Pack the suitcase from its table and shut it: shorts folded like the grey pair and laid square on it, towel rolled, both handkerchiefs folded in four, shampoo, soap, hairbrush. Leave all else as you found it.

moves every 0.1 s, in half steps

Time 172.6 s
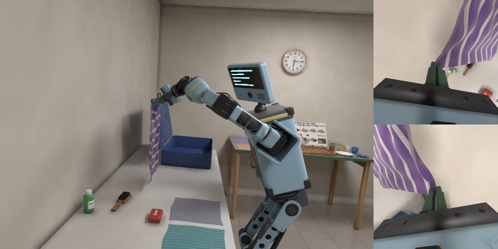C509 R460535676417554508446416505006e553536725 L455535621417555508555584495003e546526555

R457504536 L454504532501500503500e480510552
R454502532501500503500 L453502531501500506500e484510549
R451504530501500503500 L451506527e485512550
R444512530501500503500 L444512525501500503500e480518562
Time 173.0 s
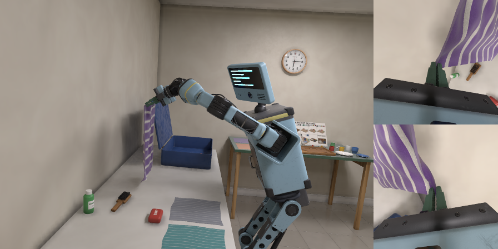C509 R450536683416553508447415505006e551538724 L444537627416553508553585495003e542529566

R438510528499500504500 L437510525e485522569
R436520527501500503500 L434518523501500503500e486528578
R437522525501500503500 L435522521
R448522520 L444524518499500504500
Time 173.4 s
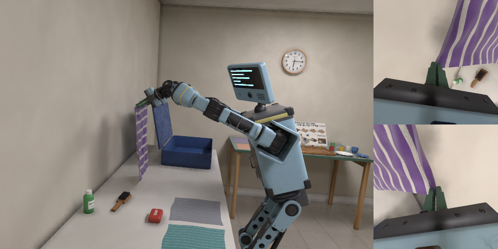C509 R436540689415552508448415505006e548541715 L431540632415552508552585495003e539535584

R458524515501500506500 L457526514
R474528509 L474528507
R493534503 L493532503501500503500
R511536498 L511536498
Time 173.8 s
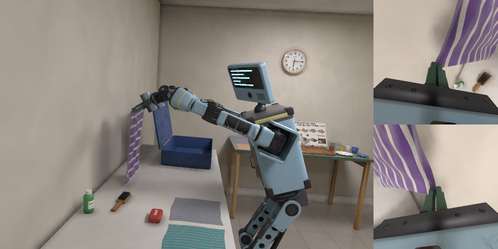C509 R432547691414550509450413505006e547544712 L426547634414550509550586495003e538540593

R525542495 L525542495
R534546496 L534544496
R537548498 L537546498
R538550497499500497500 L538548497499500497500e502498446
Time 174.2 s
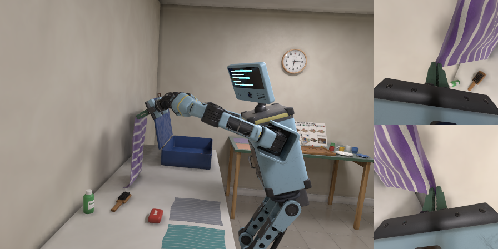C509 R439557690414550509450413505006e548550725 L434557633414550509550587495003e536541576

R537548496 L538550497e502498458
R538548497499500494500 L538548497501500496500e501504462
R539548495 L540550498499500494500e500508468
R539548495499500494500 L541548496499500494500e502504468
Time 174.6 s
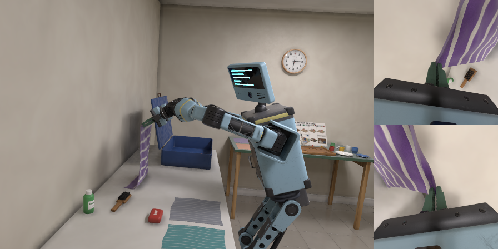C509 R448568689415553508448415505006e551554734 L442568632416553508553585495003e537541567

R539544495 L541544496
R541548496501500496500 L539546495501500496500
R541546496501500496500 L541546496499500494500
R541546496499500494500 L541548496
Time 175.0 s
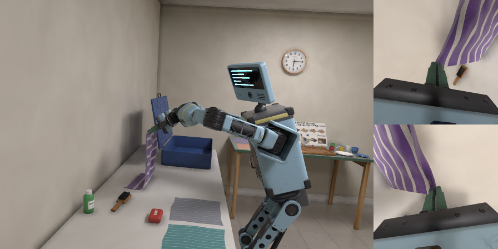C509 R456577688417555509445416505006e553558740 L450577631417555509555584495003e537543561

R541546496 L541548496498500496500
R541546496499500497500 L543546497499500494500
R542546495501500496500 L543544497501500496500
R544546496499500494500 L543544497501500496500
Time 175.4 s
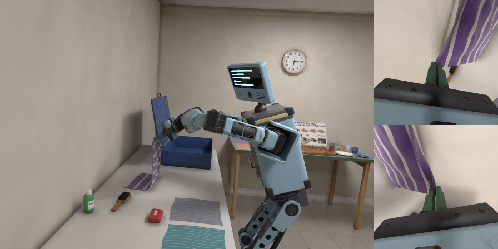C509 R466588687419558508443418505006e555563745 L461588631419558508557582494003e537546556

R542544495 L542546495e502508487
R543544497501500496500 L542544495501500496500
R544544496501500496500 L544544496499500494500
R544544496499500494500 L544544496
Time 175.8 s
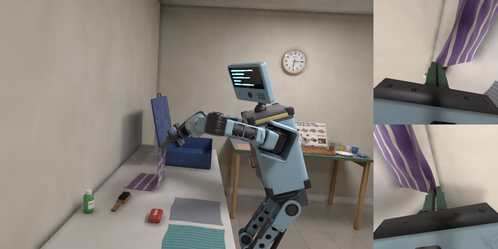C509 R476598686420560508440420506006e557567749 L470598629420560508560580494003e538548553

R544544496 L543544497501500496500
R545544494501500496495 L545544497499500494500
R544544496501500496500 L545544497
R544542496499500494500 L544542496499500497500e499514494
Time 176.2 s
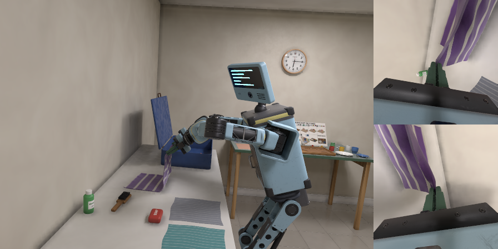C509 R486608685422562507438422506004e560572752 L480608629422562508562578494003e537553551

R544544496 L544542496499498494500e498510499
R545542494501500496500 L544542496499498494500e497516501
R547544495500500493500 L545544497500500493500e498518496
R544546496498500492500e506514506 L545546497500500493500e498518496
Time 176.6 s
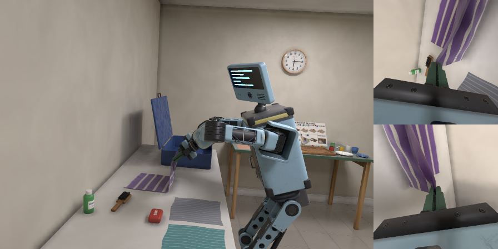C509 R495616684424565507435424506004e561576753 L489616628425565507565576494003e537556550

R544544496499500490500 L544544496498500492500
R547544495499500490500 L545546497499500490500
R547548495499500490500 L547546495499500490500
R547548495499500490500 L547546495498500492500
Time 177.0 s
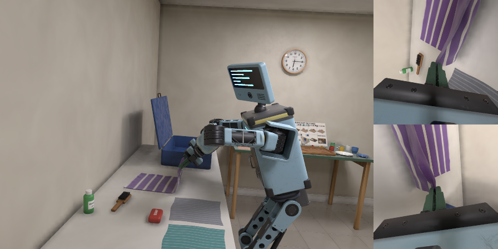C509 R506627683429570507430429506004e562580754 L500627626429570507570571494003e537561550

R547544495499500490500 L545546497498500492500
R548544496499500490500 L548546496499500490500
R548544496499500490500 L548544496499500490500e498520506
R547544495499500490500 L547542495498500492500
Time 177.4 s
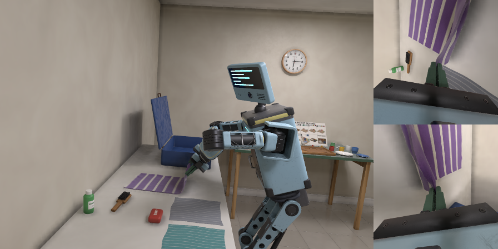C509 R516637682434575507425434507004e564585755 L511637626434575507575566493003e536566551

R548544493499500490500 L548540496498500492500
R549542495499500490500 L549542495499500490500
R549538495498500492500 L549538495499500490500
R551536496498500492500 L551536496498500492500
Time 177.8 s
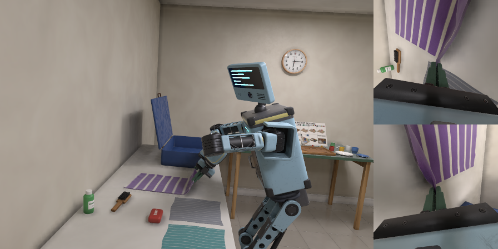C509 R527646681439579506421439507004e566591754 L521645624439579506579561493003e536572552

R553534497499500490500e504518498 L553534497498500492500e498522511
R554532495499500490500e503516495 L554534495499500490500e498520511
R555530493499500487500 L554530495499500490500
R556528492497500486500 L555528493499500487500
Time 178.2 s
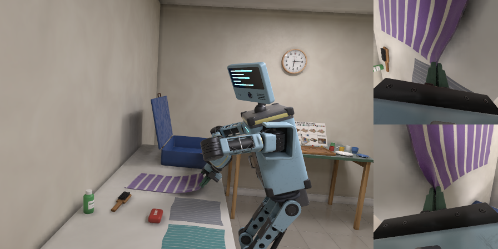C509 R539652680446584505417445508004e567595754 L533653623445583506583555492003e536577554

R559526494498500484500 L558526496497500486500
R559524494500500486500 L558524496497500486500
R561524495500500486500 L561522495500500486500
R558520493499500487500 L558520493499500487500e502520508
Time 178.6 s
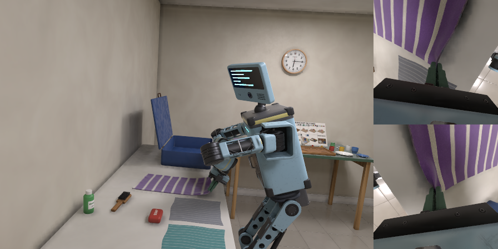C509 R552658679454589505412454508004e569601753 L546658622454589505588546492003e537583555

R547514495498500489500 L547516495499500490500
R533510498498500492500 L533510498500500493500
R516506498 L516506498
hold
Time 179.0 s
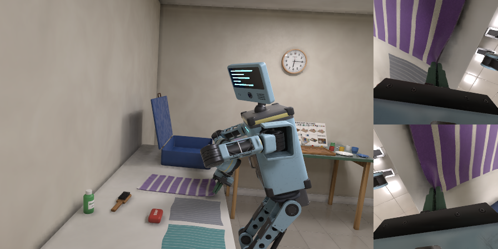C509 R558659678458591504410458509004e570603752 L552660621458591504590542492003e537586556

L500500500
hold
hold
R499498502500502493500 L497496501497502493500
R499494502499502487500 L494492501497502486500
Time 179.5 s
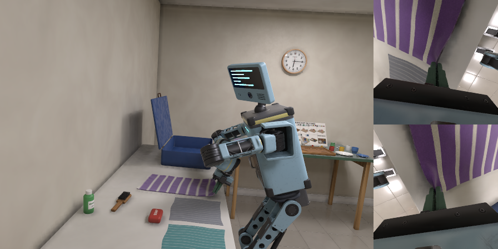C509 R557659678461592504408461509004e570603752 L552659622461592504591539490003e537586556

R497492501497502479500 L492488502499502480500
R496490499496504473500e493474507 L490488501498504474500
R493490500496504473500e491472506 L487486501497504472500
R493490503496504473500 L487486501497504472500
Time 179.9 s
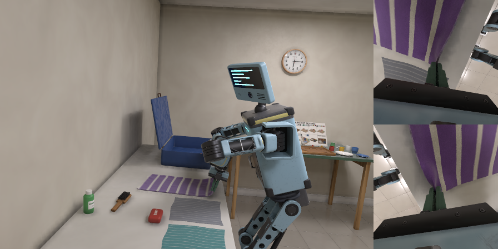C509 R556657678478598503403478512004e569598754 L549656622479598502597521487003e537579551

R493492503496504471500 L486488503497504472500
R492494502496504471500 L485490504497504472500
R489496502497504472500 L483496503497502472500
R487498501497504472500 L482498502496502473500
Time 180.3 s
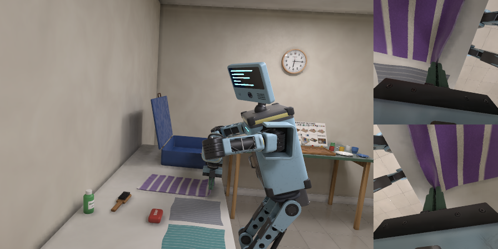C509 R555656679497600501401497515004e568595755 L546655622497600500599503485003e537576549

R487500501495502472500 L479498503496502473500e496492507
R486500503495500472500 L478498504497500472500
R482500505495500472500 L475498505497500472500
R481500504496500473500 L475498505496500473500
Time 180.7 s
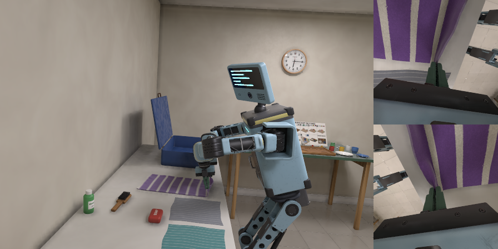C509 R551656680521598496403521515004e567595754 L541654623521598497597479485003e536575551

R482500502497500472500 L473498504496500473500
R482498502495500472500 L473498504496500473500
R479500503495500472500 L473500504495500472500
R478502504495500472500 L472500505495500472500
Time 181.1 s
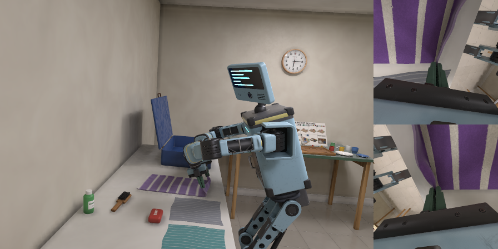C509 R546656680541591493410541514004e564595750 L535654624541591493590459486003e535579557

R478504504495500472500 L471506504496500473500
R478508504497500472500 L472510503496500473500
R478512504497500472500 L473516504496500473500
R475512505496500473500 L473520504496500473500
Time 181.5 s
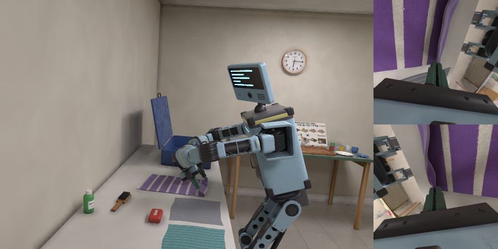C509 R542657681557582491419558513004e560598743 L529656625556582491581443487003e534585566

R479510505497500479500 L479518503497500479500e501524556
R486508503498500484500 L483514503498500484500
R493504500
R500504500
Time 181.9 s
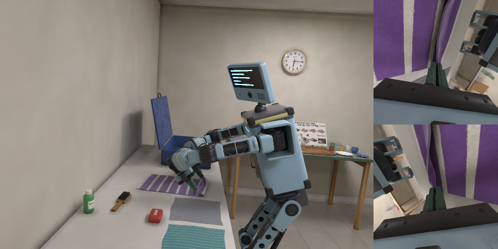C509 R538659681566574489427567512004e558599737 L526659626566574490573433488003e535589576

R500500500
hold
hold
R500500500498500499518 L500500500498500499519
L500500500
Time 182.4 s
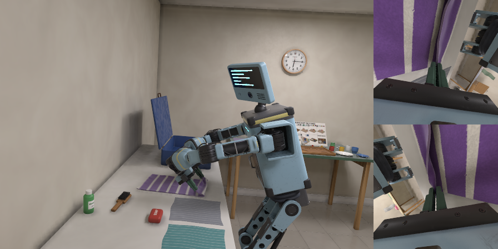C509 R538659681566575489426567511012e558599737 L526659626566574489573433488004e535589576

L500502500
hold
hold
R498502499 L499500502
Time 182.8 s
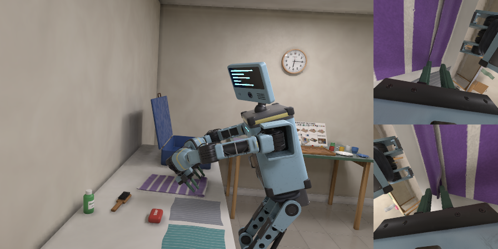C509 R538659682566574489427567511022e558599737 L526659626566574489573433489022e535589576

hold
hold
hold
hold
R484484502502500504500 L484484502502500504500
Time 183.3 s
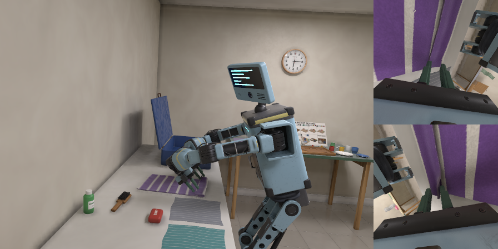C509 R538659681566574489427567511022e558600737 L525659626566574489573433488022e535589576

R469468503502500508500 L469468503502500508500
R466460504503500514500 L466460508503500514500
R473464504504500519500 L473466511504500519500
R481470499505500525500 L483472510502500526500
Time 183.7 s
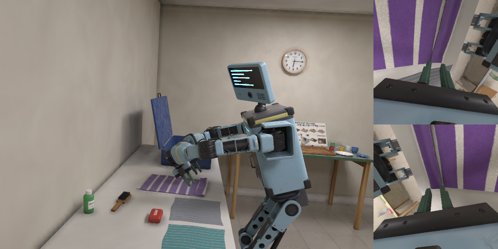C509 R531651682556582491419557513022e556594738 L519651628556582491581443487022e534583575

R491480496504500527500 L493480510503500528500
R494486494504500529500 L501486510504500529500e496464463
R497488491504500529500 L502488511505500528500e498464467
R502490489504500529500 L507490512505500528500
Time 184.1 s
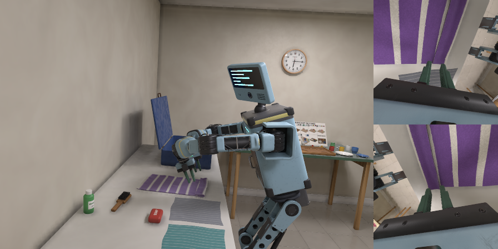C509 R530648680537593494408537515022e558591743 L519648630537593494591462485022e533576568

R504488486504500529500 L513490513504500529500
R512492482504500527500 L523492513504500529500
R518494481505500528500e504486512 L530492513504500529500
R523496480504500529500 L539494514504498529500
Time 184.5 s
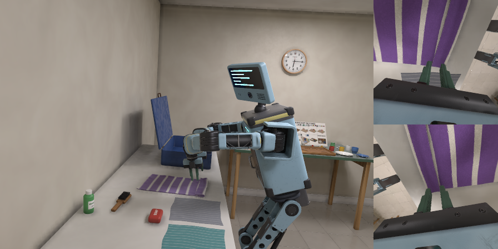C509 R533646677515599498402516516022e559588747 L524646633515599498598485484022e533570562

R528496476503500528500 L548496515504500527500
R531498480503500521500 L545498511503500521500
R524498485503500517500 L536500507502500516500
R513500492 L519500503502500508500
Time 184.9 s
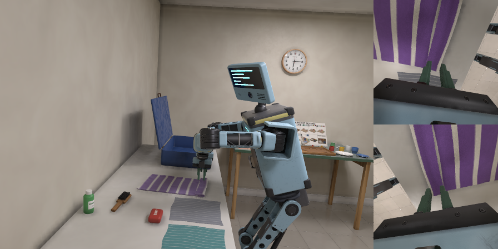C509 R539646673500600500401500516022e559587747 L533646635500600500599500484022e533567561

hold
L500500500
hold
R501502498500500500540 L500502500500500500540
